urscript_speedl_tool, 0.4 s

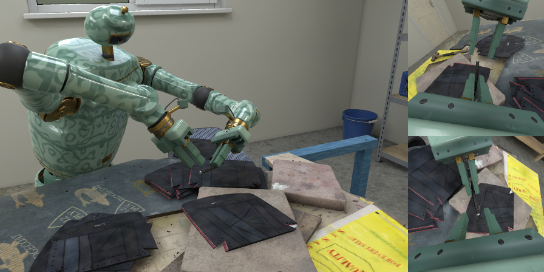R -32 392 838, 60 80 6, 64 -44 -63, 37. L 25 414 876, -48 43 -76, -63 44 64, 8. Camera 547, -1 36 93, 100 2 0

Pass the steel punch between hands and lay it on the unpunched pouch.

speedl(in_tool([0.002, 0.001, 0.019, 0.00, 0.00, 0.00]), a=5) # right
rq_move(176) # right
speedl(in_tool([0.000, 0.000, 0.000, 0.00, 0.00, 0.00]), a=5) # left
rq_move(255) # left
